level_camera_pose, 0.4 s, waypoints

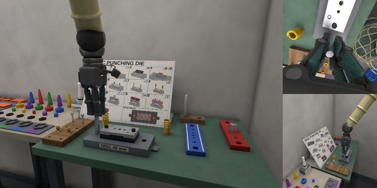R -154 196 564, 0 100 0, -29 0 -96, 11. Base. Camera 1114, 0 24 97, 100 0 0
R462549391500600500471500404011 B500500500

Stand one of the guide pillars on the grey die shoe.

R462551391500600500471500404000
